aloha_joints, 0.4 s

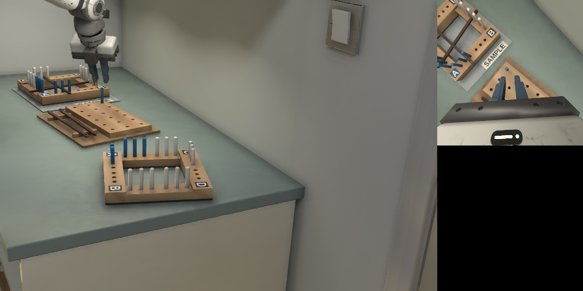R joints -34 48 64 9 45 -20, 684 451 905, 28 31 -91, 76 -65 1, 18. Torso joints 396. Base. Camera 107 -962 1303, 53 77 -36, 83 -55 5
[-0.595, 0.831, 1.113, 0.149, 0.785, -0.357, 0.17, 0.396, 0.000, 0.000, 0.000]

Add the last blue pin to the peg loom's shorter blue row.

[-0.621, 0.898, 1.015, 0.116, 0.799, -0.279, 0.17, 0.396, 0.000, 0.000, 0.000]
